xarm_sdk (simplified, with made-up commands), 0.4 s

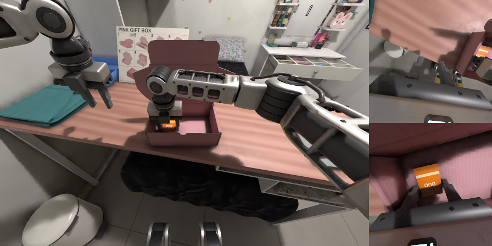R 452 63 18, 9 -1 -100, -1 -100 1, 59. L 431 260 152, 9 8 -99, 0 -100 -8, 40. Base. Head 0 46. Camera 121 0 383, 70 0 -72, 0 -100 0
right.set_servo_cartesian([451.7, 62.5, 18.2, 179.6, -5.4, -0.7])
right.set_gripper_position(453)
left.set_servo_cartesian([430.7, 259.7, 152.1, -175.1, -4.9, -0.6])
left.set_gripper_position(308)
base.move(0.0, 0.0, 0.0)
head.move(-0.1, 45.8)

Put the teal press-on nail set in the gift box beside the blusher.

right.set_servo_cartesian([449.9, 52.1, 98.2, 179.7, -5.4, -0.7])
left.set_servo_cartesian([430.5, 259.9, 152.1, -175.1, -4.8, -0.6])
base.move(0.1, 0.0, 0.0)
